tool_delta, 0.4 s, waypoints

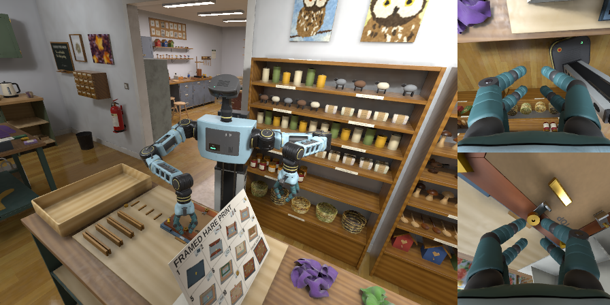R -163 716 718, 5 98 -20, 97 0 22, 22, tips 19 -19 131, 19 19 131, -19 19 131, -19 -19 131. L 276 575 793, 0 100 0, -82 0 58, 21, tips 18 19 131, 19 -19 131, -19 -19 131, -19 19 131. Base. Camera 787, 2 42 91, 100 -4 0

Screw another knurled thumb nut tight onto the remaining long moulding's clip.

R509515498475500381499t500500500i500500500m500500500r500499500 L500500500500500500499t500500500i500500500m500500500r500500500 B500500500
